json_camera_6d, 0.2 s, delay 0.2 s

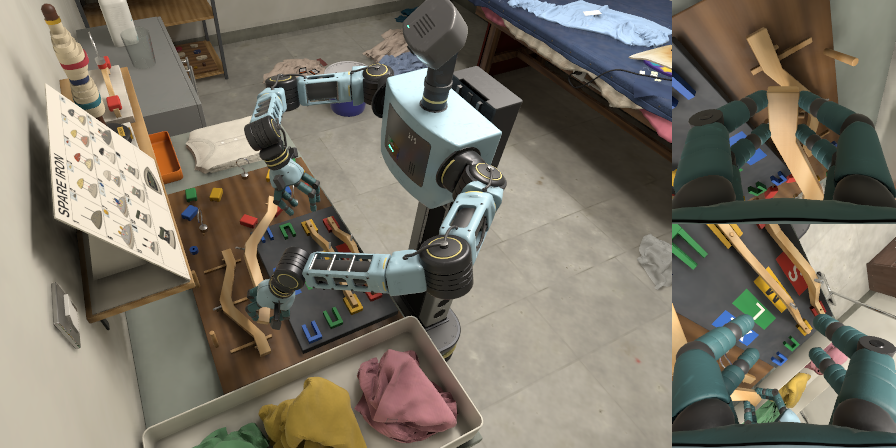R -86 -51 1167, 39 73 57, 89 -14 -42, 52, tips 19 -35 131, 19 34 131, -19 34 131, -19 -34 131. L -173 210 1078, -39 54 74, -92 -22 -32, 21, tips 19 18 130, 19 -20 131, -19 -19 131, -19 18 130. Base. Camera 1091, 2 -66 -75
{"right": {"position": [-0.086, -0.051, 1.167], "rotation": [0.226, -0.670, 0.707, 0.895, -0.144, -0.423], "gripper": 0.052, "thumb": [0.019, -0.035, 0.131], "index": [0.019, 0.034, 0.131], "middle": [-0.019, 0.034, 0.131], "ring": [-0.019, -0.034, 0.131]}, "left": {"position": [-0.173, 0.210, 1.078], "rotation": [0.007, 0.811, -0.585, -0.920, -0.224, -0.321], "gripper": 0.021, "thumb": [0.019, 0.018, 0.130], "index": [0.019, -0.020, 0.131], "middle": [-0.019, -0.019, 0.131], "ring": [-0.019, 0.018, 0.130]}, "base": [0.000, 0.000, 0.000]}

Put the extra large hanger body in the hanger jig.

{"right": {"position": [-0.141, -0.074, 1.142], "rotation": [0.517, -0.629, 0.581, 0.698, -0.082, -0.711], "gripper": 0.053, "thumb": [0.019, -0.034, 0.131], "index": [0.019, 0.035, 0.131], "middle": [-0.019, 0.034, 0.131], "ring": [-0.019, -0.034, 0.131]}, "left": {"position": [-0.166, 0.146, 1.085], "rotation": [-0.448, 0.693, -0.565, -0.619, -0.696, -0.363], "gripper": 0.006, "thumb": [0.019, -0.006, 0.119], "index": [0.019, 0.016, 0.110], "middle": [-0.019, 0.016, 0.110], "ring": [-0.019, -0.015, 0.111]}, "base": [0.000, 0.000, 0.000]}
